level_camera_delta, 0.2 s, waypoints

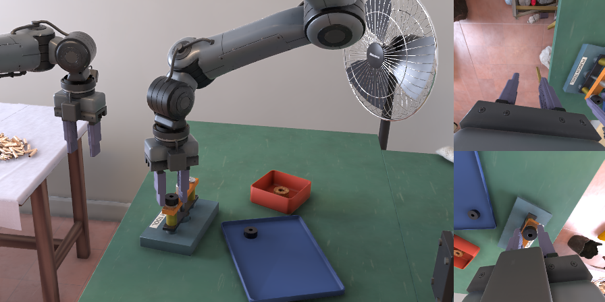R -93 597 1064, 0 100 0, -93 0 -36, 34. L -289 548 1178, 0 100 0, 96 0 -29, 42. Base. Camera 702, 1 42 91, 100 -3 0

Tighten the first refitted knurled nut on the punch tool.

R500500500500500500481 L500500500500500500500
